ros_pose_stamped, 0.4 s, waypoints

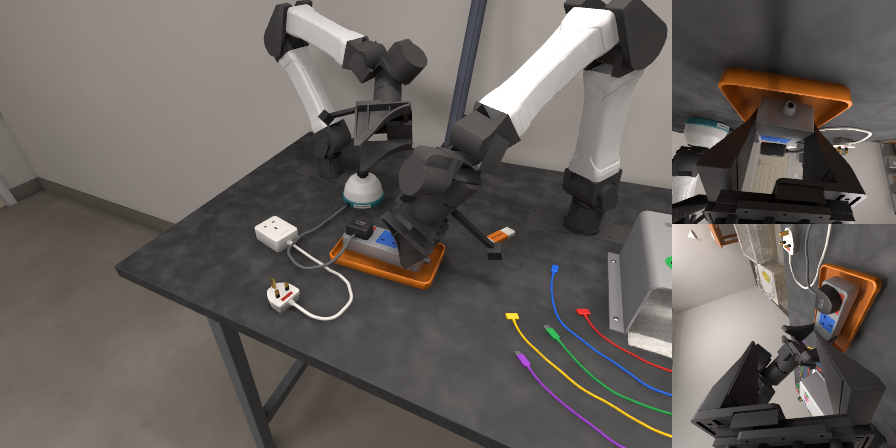R 262 -107 982, 84 31 -45, -45 -9 -89, 75. L 322 27 829, -1 -57 -82, 100 -3 1, 60. Camera 854 188 1297, -69 -42 -58, -48 87 -6
right_pose: {position: {x: 0.2615, y: -0.1072, z: 0.9815}, orientation: {x: -0.681, y: 0.512, z: -0.284, w: 0.440}}
right_gripper: {position: 0.0750}
left_pose: {position: {x: 0.3224, y: 0.0273, z: 0.8289}, orientation: {x: 0.687, y: 0.662, z: -0.213, w: 0.213}}
left_gripper: {position: 0.0596}

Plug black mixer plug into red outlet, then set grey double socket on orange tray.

right_pose: {position: {x: 0.2615, y: -0.1072, z: 0.9814}, orientation: {x: -0.681, y: 0.511, z: -0.284, w: 0.440}}
left_pose: {position: {x: 0.3201, y: 0.0282, z: 0.8196}, orientation: {x: 0.686, y: 0.664, z: -0.213, w: 0.208}}
left_gripper: {position: 0.0495}
